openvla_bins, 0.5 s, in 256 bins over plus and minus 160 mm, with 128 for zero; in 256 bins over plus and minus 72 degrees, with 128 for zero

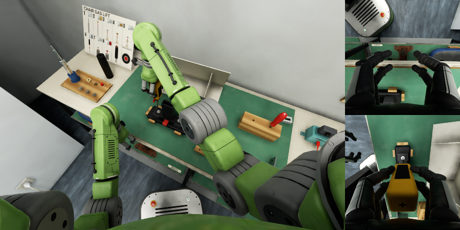R -77 -114 712, -1 50 86, 46 -77 45, 31, tips 19 -23 145, 18 24 146, -18 26 146, -18 -25 146. L -235 130 778, 0 50 86, -89 -40 23, 46, tips 18 31 147, 18 -31 147, -18 -31 147, -18 31 146. Base. Camera 816, 0 -50 -86

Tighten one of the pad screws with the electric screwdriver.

129 129 129 128 128 128 33 128 128 128 128 128 128 128 128 128 128 128 128 128 128 128 128 128 128 93 128 128 128 128 128 128 128 128 128 128 128 128 128 128 128
